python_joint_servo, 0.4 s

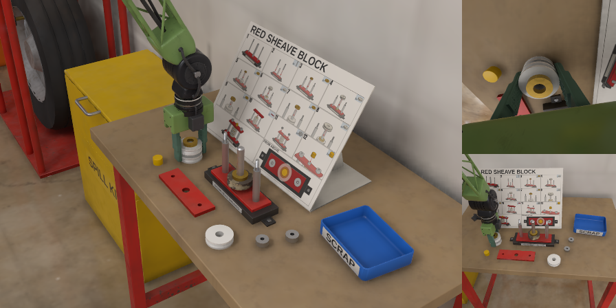R joints -8 49 104 0 27 -94, 856 115 8, 0 0 -100, 98 21 0, 57. Torso joints 687. Base. Camera 521 -1070 857, 29 77 -57, 94 -34 1
arm.servo_j([-0.145, 0.852, 1.809, -0.005, 0.479, -1.638])
arm.gripper.move(0.057)
torso.move(0.687)
base.move(0.000, 0.000, 0.000)

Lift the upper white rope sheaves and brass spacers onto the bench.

arm.servo_j([-0.145, 0.851, 1.809, -0.005, 0.481, -1.638])
arm.gripper.move(0.071)
